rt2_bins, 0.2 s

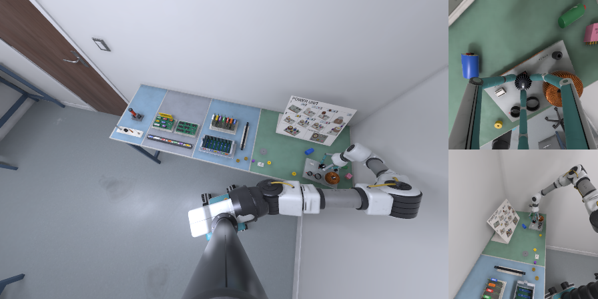R 101 -764 898, -1 1 -100, -99 13 1, 37, tips 0 -25 199, 21 12 200, -21 13 199. Base. Camera 32 -29 1926, 35 -9 -93, -27 -96 -1

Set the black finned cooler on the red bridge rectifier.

0 128 128 128 128 128 128 186 128 124 128 132 130 128 125 130 128 128 128 128
